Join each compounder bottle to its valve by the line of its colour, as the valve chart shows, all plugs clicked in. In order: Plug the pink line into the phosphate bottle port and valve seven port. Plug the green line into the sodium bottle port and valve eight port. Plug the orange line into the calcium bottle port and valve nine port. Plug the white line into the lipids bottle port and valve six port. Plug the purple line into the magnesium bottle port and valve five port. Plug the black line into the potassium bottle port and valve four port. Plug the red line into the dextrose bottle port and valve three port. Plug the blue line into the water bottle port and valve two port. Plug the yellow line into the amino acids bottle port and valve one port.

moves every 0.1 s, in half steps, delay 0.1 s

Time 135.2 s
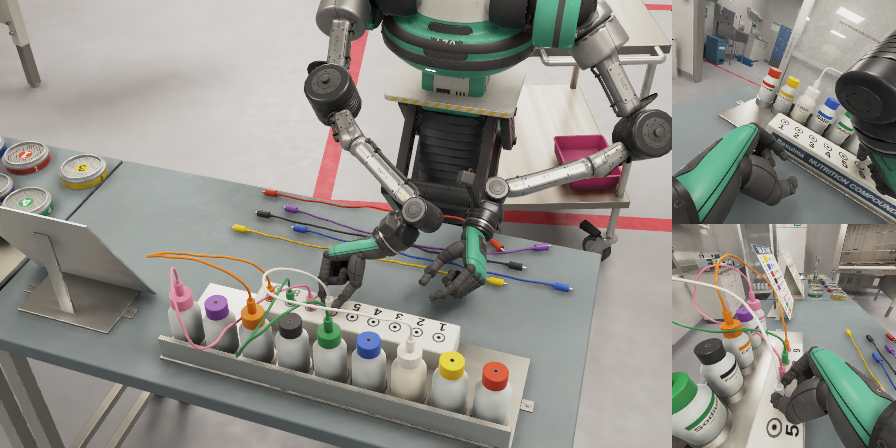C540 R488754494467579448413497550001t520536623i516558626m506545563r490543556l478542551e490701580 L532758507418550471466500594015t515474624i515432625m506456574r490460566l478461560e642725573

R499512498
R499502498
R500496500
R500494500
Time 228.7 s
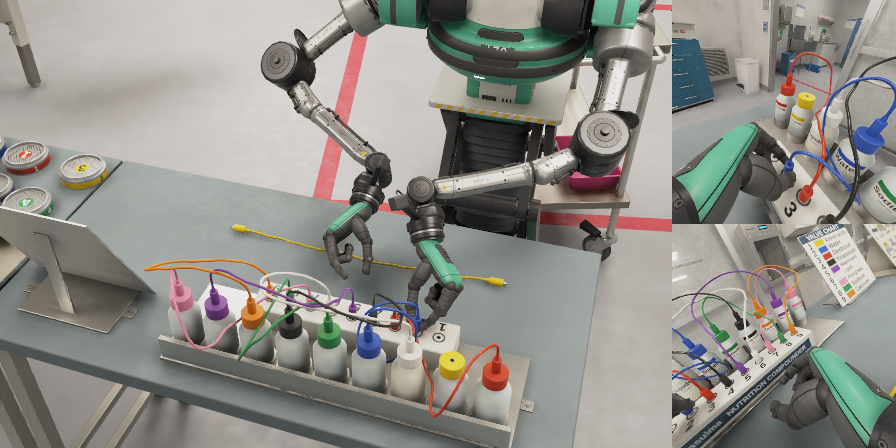C540 R498758518522550416403499474015t515526624i515567625m506543574r490540566l479540559e466714632 L524752481456573449424500565003t516467624i516442625m507455564r490458557l478459552e608706540

Lt500490497i502510497m500500499r500499499l500499500
Lt500487496i502513495
L500506500t502479492i504521491m500500499
L500512500t503472488i505527486
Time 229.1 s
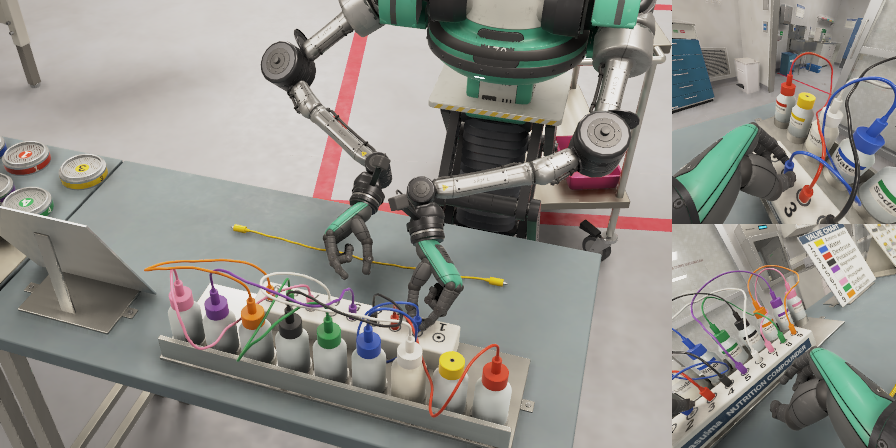C540 R498758518522550416403499474015t515526624i515567625m506543574r490540566l479540559e466714632 L524752481456573449424500565003t516466624i516442625m507455563r490457556l478458551e608706540

L500516500i504527486
L502520499i502528486m500499500
L500524500t503472488i504527487l500500499
L498528501
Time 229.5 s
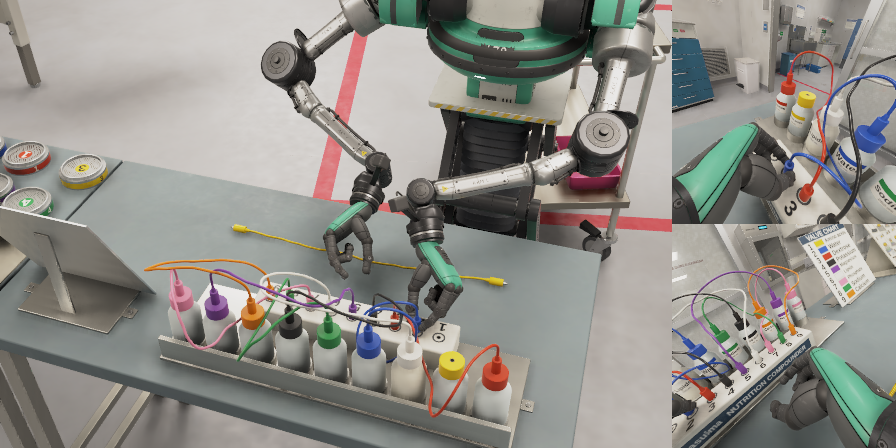C540 R498758518522550416403499474015t515526624i515567625m506543574r490540566l479540559e466714632 L524754481456573448424500565002t516466624i516443625m507455563r490457556l478458551e608707541

L497526499
hold
L500516500
L499508498
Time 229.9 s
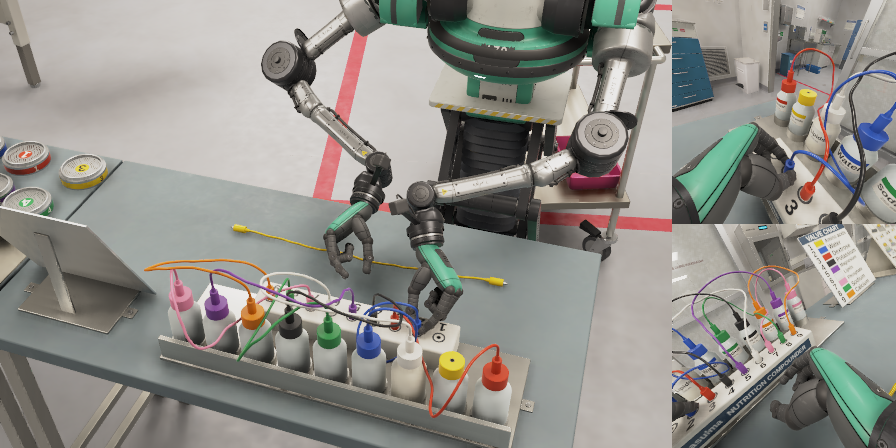C540 R498758518522550416403499474015t515526624i515567625m506543574r490540566l479540559e466714632 L524755481455573448424500565002t517465624i517443625m507455563r490457556l478458551e607708541

L499500498
L500496500
L502494499
hold
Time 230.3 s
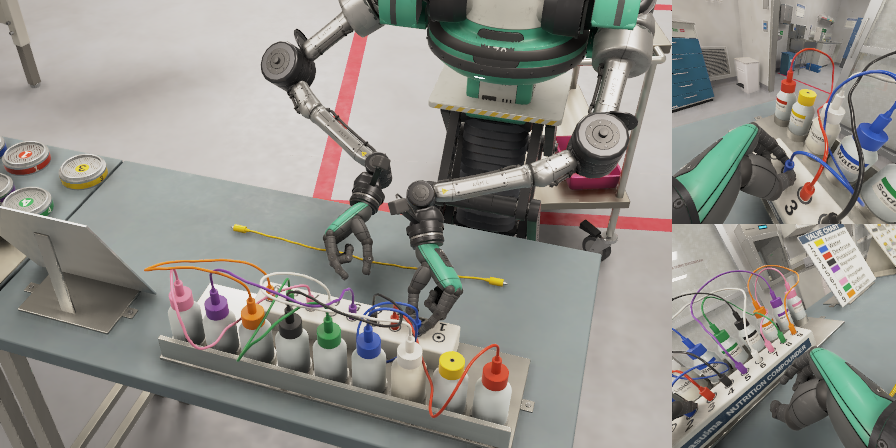C540 R498758518522550416403499474015t515526624i515567625m506543574r490540566l479540559e466714632 L524754481456574449424500565002t516465624i516442625m507455563r490457556l478458551e608707541

Lt502478492i504523490m500500499r500500499
hold
Rt500501500 Lt503479492i504521491
Rt500505499i500495499 L500498500t501491497i501509497
Rt500501500i499500500 Lt500500499i500499500m500500501r500500501e501494496
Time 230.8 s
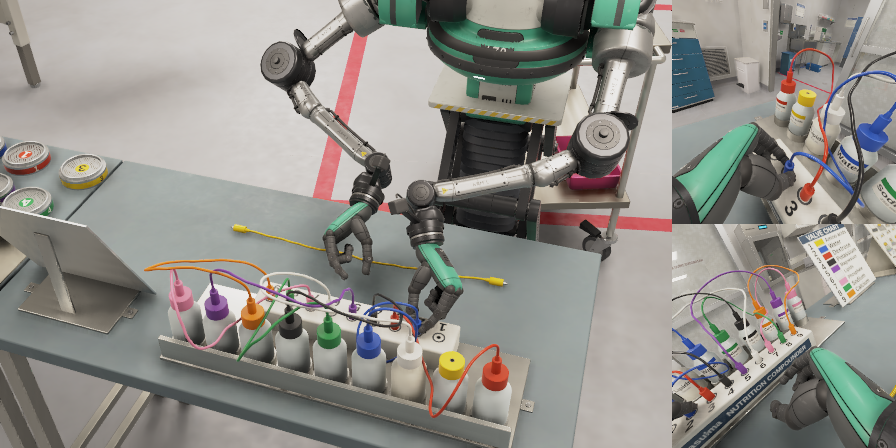C540 R498758518522550416403499474011t515528624i515565625m506543574r490540566l479540559e466714632 L524754481456574449424500565003t516467624i516442625m507455562r490457555l478458550e608707541

Rt500506499i500494499 Lt500501500i500499500
Rt501516496i502485496m500500497r500500497l500500498 Lt500501500i500498500
Rt500501500i500499500m500501500r501500500l500500501 Lt500501500i500498500
Rt499494502i499506502m500500501r500500501 Lt501503500i500495500l500500501
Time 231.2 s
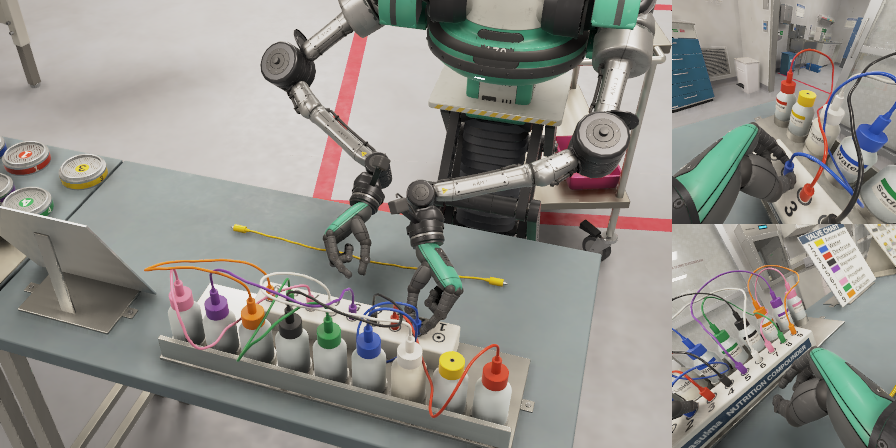C540 R498758518522550416403499474000t516538622i516556623m506543572r490540565l479540558e466714632 L524754481456574449424500565007t515469624i516440626m507455563r490457556l478458551e608706540

Rm500500502 Lt500507500i499493500m500500502r500502503l500500503
Rt500495501 Lt500505500i499494500m500503505r500501503l501503504
Lm500502508r500502506l501501504
Lr500501505
